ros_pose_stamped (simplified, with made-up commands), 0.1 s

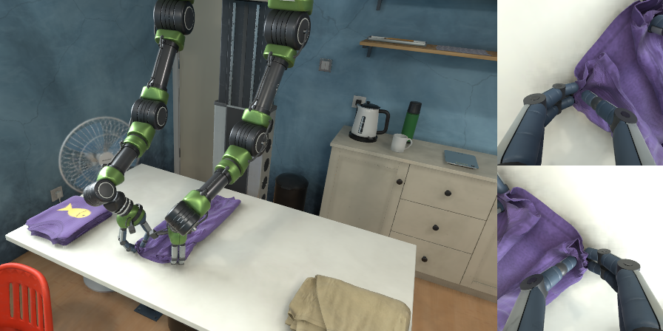R 515 -71 19, -7 11 -99, 75 -66 -12, 14, tips 0 -14 146, 12 15 147, -12 18 146. L 499 72 18, -6 -11 -99, -73 -67 12, 7, tips 0 11 146, 12 -11 146, -12 -16 146. Base. Camera 1263 630 798, -83 -36 -42, -42 90 7
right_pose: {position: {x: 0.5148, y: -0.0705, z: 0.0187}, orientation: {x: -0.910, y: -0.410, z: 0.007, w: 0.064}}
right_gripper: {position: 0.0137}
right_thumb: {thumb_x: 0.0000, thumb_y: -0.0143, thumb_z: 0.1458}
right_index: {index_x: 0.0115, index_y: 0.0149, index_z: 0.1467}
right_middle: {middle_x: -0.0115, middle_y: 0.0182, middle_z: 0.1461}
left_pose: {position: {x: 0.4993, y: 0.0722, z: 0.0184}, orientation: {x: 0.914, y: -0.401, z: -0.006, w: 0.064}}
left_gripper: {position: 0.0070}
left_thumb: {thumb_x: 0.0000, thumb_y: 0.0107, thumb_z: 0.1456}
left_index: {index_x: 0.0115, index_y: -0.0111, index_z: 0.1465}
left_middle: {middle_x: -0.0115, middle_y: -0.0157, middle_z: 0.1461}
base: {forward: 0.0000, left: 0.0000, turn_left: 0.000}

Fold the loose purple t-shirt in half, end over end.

right_pose: {position: {x: 0.5139, y: -0.0680, z: 0.0168}, orientation: {x: -0.910, y: -0.410, z: 0.008, w: 0.067}}
right_gripper: {position: 0.0042}
right_thumb: {thumb_x: 0.0000, thumb_y: -0.0083, thumb_z: 0.1458}
right_index: {index_x: 0.0115, index_y: 0.0099, index_z: 0.1467}
right_middle: {middle_x: -0.0115, middle_y: 0.0142, middle_z: 0.1471}
left_pose: {position: {x: 0.4988, y: 0.0705, z: 0.0165}, orientation: {x: 0.914, y: -0.401, z: -0.007, w: 0.066}}
left_gripper: {position: 0.0000}
left_thumb: {thumb_x: 0.0000, thumb_y: 0.0061, thumb_z: 0.1459}
left_index: {index_x: 0.0115, index_y: -0.0066, index_z: 0.1468}
left_middle: {middle_x: -0.0115, middle_y: -0.0117, middle_z: 0.1471}
base: {forward: 0.0000, left: -0.0001, turn_left: 0.000}
